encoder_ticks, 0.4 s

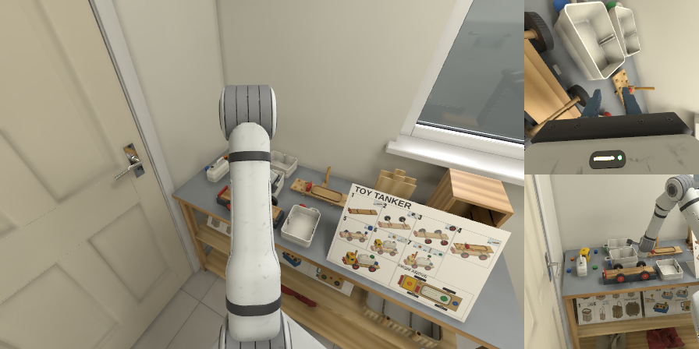R joints 48 36 120 49 -32 84, 393 -505 900, 14 -76 -63, -18 -65 74, 39. Torso joints 491. Base. Head -51 39. Camera -22 84 1533, 49 -60 -63, -78 -63 0
2595,2456,3414,2608,1682,2999,39,491,0,0,2048,1469,2491

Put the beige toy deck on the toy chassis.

2707,2484,3332,2531,1781,3374,38,491,0,0,2048,1469,2491
